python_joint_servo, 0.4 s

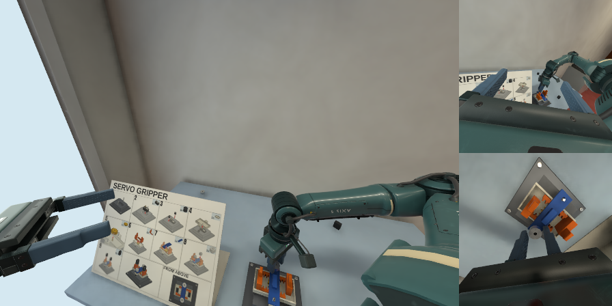R joints 87 81 -105 134 -103 78 -132, 301 -303 885, 0 0 -100, -13 99 0, 31. L joints 37 38 -20 121 -70 57 -25, 400 49 1164, 9 -99 -7, -99 -9 12, 110. Torso joints 395. Base. Camera 111 -44 1360, 81 -44 -39, -48 -88 0
right.servo_j([1.525, 1.409, -1.838, 2.346, -1.797, 1.356, -2.306])
right.gripper.move(0.031)
left.servo_j([0.654, 0.662, -0.353, 2.120, -1.225, 0.994, -0.441])
left.gripper.move(0.110)
torso.move(0.395)
base.move(0.000, 0.000, 0.000)

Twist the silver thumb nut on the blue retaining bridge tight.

right.gripper.move(0.013)
